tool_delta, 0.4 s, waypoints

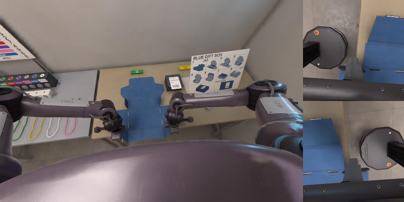R 126 714 211, 8 100 1, 11 0 -99, 0. L -194 713 174, -8 100 0, -11 0 99, 0. Base. Camera 774, 0 87 50, 100 0 0

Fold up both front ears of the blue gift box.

R432499508499481500500 L433501509501482499501 B500500500
